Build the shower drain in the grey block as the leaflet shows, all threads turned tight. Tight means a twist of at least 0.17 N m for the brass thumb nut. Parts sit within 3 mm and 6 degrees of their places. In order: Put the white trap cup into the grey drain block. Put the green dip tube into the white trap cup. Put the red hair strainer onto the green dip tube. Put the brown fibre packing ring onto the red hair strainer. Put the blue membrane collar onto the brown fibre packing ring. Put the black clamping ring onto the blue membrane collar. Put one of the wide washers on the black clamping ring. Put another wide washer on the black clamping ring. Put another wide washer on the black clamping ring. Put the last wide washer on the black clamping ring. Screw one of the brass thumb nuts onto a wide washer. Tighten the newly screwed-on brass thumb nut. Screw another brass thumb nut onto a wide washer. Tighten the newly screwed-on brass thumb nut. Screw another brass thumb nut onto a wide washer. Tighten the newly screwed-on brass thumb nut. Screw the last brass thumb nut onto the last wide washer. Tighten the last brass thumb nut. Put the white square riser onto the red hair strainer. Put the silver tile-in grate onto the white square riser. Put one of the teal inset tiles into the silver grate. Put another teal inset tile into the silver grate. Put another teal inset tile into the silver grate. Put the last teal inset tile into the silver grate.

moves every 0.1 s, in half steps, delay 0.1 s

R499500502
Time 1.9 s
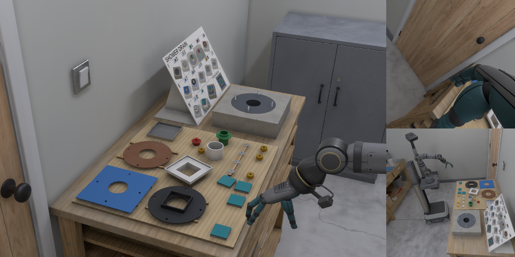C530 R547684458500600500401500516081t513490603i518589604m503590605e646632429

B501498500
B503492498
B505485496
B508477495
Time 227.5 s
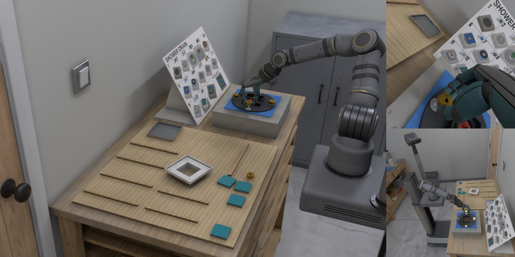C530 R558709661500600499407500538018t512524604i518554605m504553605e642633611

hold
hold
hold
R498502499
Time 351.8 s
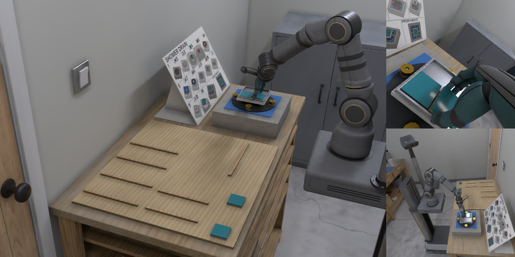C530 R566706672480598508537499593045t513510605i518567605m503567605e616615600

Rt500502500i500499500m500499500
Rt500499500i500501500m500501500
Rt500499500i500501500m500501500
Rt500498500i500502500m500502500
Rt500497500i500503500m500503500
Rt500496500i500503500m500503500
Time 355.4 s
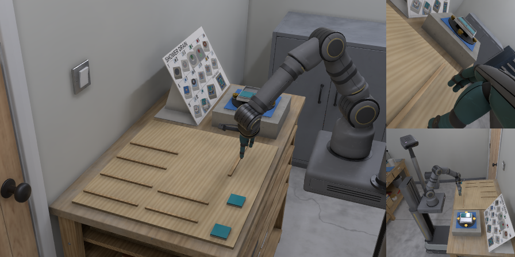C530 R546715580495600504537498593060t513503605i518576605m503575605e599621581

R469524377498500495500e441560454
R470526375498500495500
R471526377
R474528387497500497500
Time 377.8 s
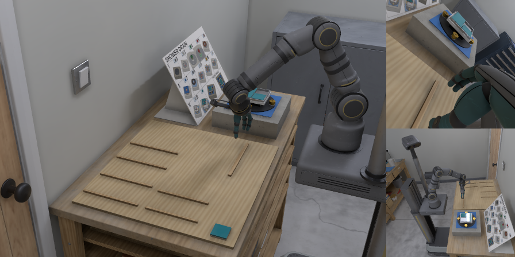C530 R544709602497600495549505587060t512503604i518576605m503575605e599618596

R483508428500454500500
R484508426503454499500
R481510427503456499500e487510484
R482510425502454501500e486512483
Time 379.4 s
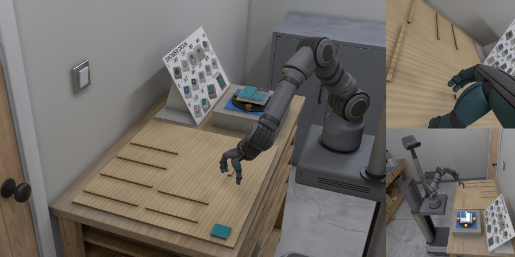C530 R532717547500600499445501583060t512503604i518576605m503575605e591627579

R477512406501456503500
R479512402499454502500
R477514397499454502500e479542463
R476516394499454502500e478550460
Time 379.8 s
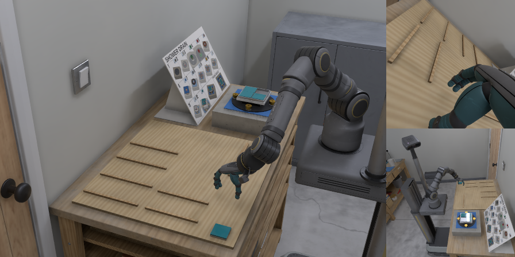C530 R528719531500600501424499565060t512503604i518576605m503575605e588633572

R476518394501458503500
R476522403501464503500
R483524428499474502500
R488526456
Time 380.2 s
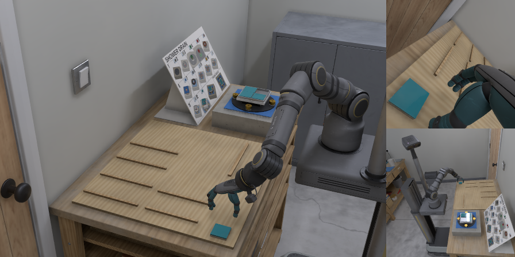C530 R525722512499600501410498544060t512503604i518576605m503575605e585642565

R495518481497494501500
hold
hold
hold
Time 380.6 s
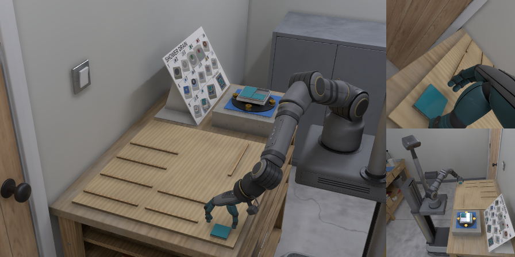C530 R523726506498600501408498538060t512503604i518576605m503575605e584647561

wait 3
R498498504
hold
hold
R501498503
hold
hold
R500508496500498500500
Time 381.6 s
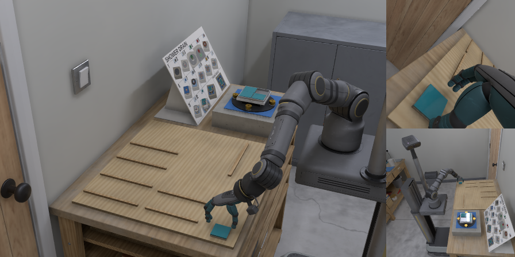C530 R523726506498600500408498538060t512503604i518576605m503575605e584646562

R498518488
R499528487
R499528491
R499522497
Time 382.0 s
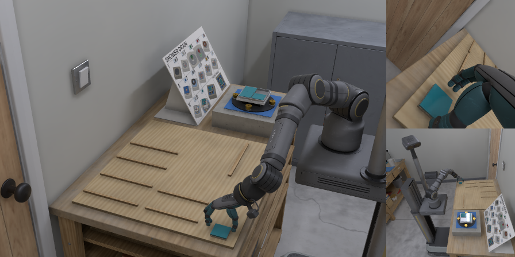C530 R523729505498600500407498537060t512503604i518576605m503575605e584649560

hold
hold
hold
hold
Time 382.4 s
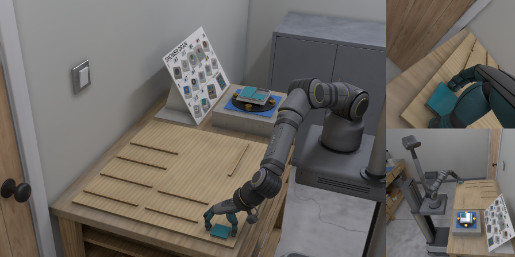C530 R523731504498600500407498538060t512503604i518576605m503575605e583651559

Rt500506500i500495500m500495500
hold
Rt500506500m500495500
Rt500505500i500495500m500495500
Rt500505500i500495500m500495500
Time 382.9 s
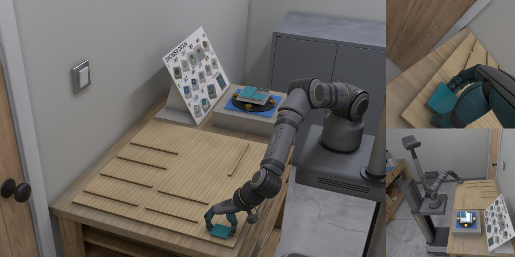C530 R523731504498600500407498538049t512509604i518571605m503570605e583651559

Ri500495500m500495500
Rt500501500i500499500m500499500
Rt500505500i500498500
Rt501510499i500495499m500498499
hold
Rt501510499i500494499m500496499
Ri500493500
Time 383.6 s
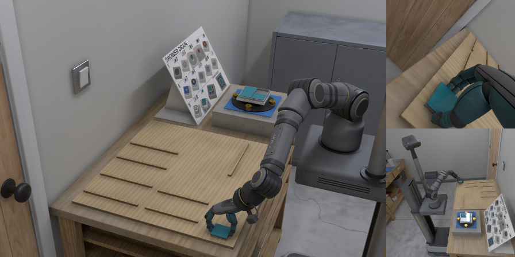C530 R523731504498600500407498538044t513511604i518568605m503568605e583651559

Rt500510499
hold
hold
R499494502
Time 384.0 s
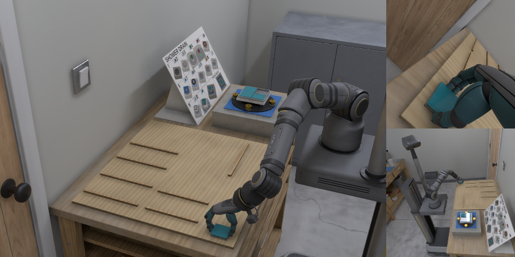C530 R523731504498600500407498538044t513511604i518567606m503568605e583651559

R499490502
R499482502
R500476504
R502470510
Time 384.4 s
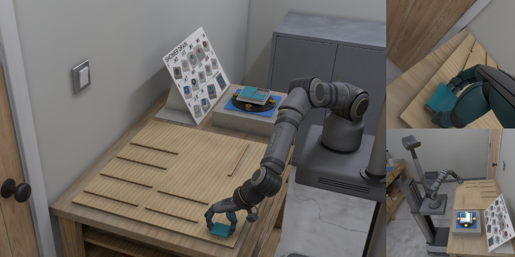C530 R523730504498600500407498537044t512511604i518567606m503568605e584650559

R504468517500502500500
R509468534500506500500
R515470556500510500500
R524472582500516500500
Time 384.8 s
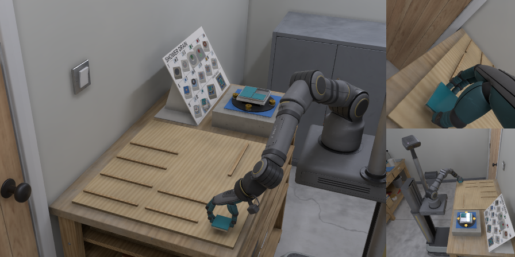C530 R524725508498600500408498539044t512511604i518567606m503568605e584646562

R530474604500520500500e517432557
R534476619500524500500
R536478629501526498500
R538478631501530498500
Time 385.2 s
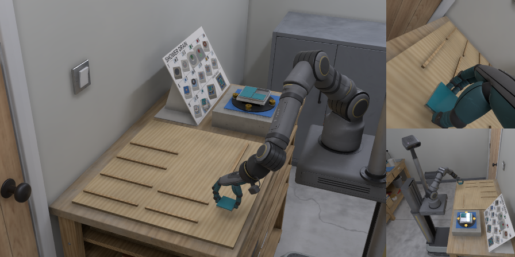C530 R529720525497600500413498550044t512511604i518567606m503568605e587634571

R539480634501532498500
R539480634502534501500
R539480634502536501500
R539478634503536499500
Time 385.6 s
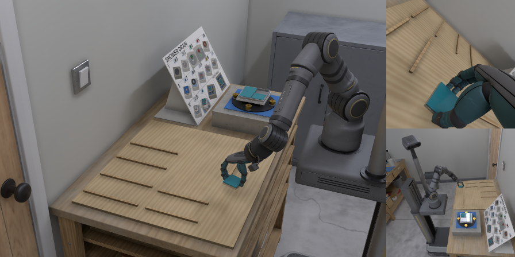C530 R535717548497600501424498565044t512511604i518567606m503568605e595623580

R539478634501538498500
R538478636501538498500
R539480634500540500500
R539480634500540500500
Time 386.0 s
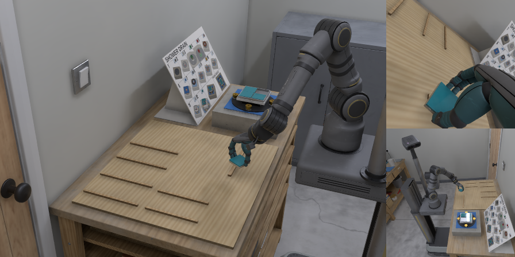C530 R541714571498600501440498580044t512511604i518567606m503568605e604616588

R539480634500540500500
R539478634501540498500
R539480632501540498500
R538480631501540498500
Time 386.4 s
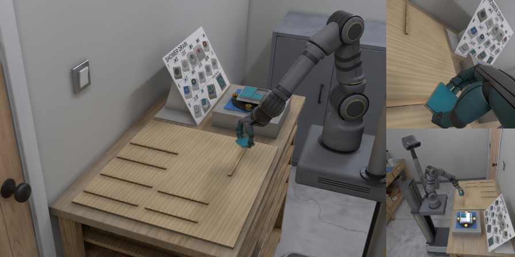C530 R548710594498600501461498592044t512511604i518567606m503568605e614612593

R538480631500540500500
R539478634500538500500
R539478632503538499500
R539480632503538499500
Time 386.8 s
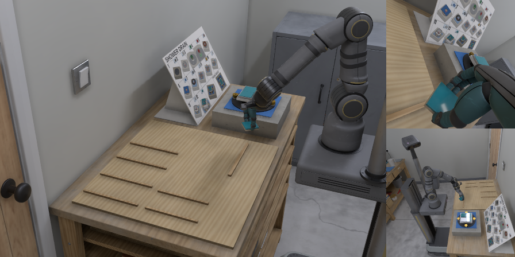C530 R554707616499600501483499599044t512511604i518567606m503568605e622611597

R538480631503538499500
R537480633500536500500
R537480633500534500500
R538480631500532500500
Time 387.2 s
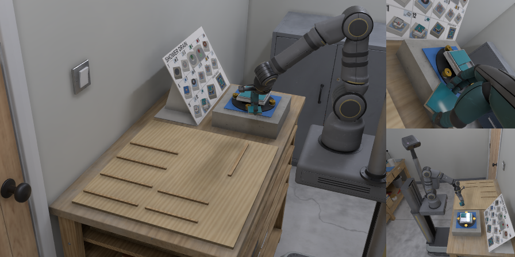C530 R561703639500600502506498600044t512511604i518567606m503568605e624611599

R538480631502532501500
R538480631503530499500
R536482629503528499500
R534486619503524499500
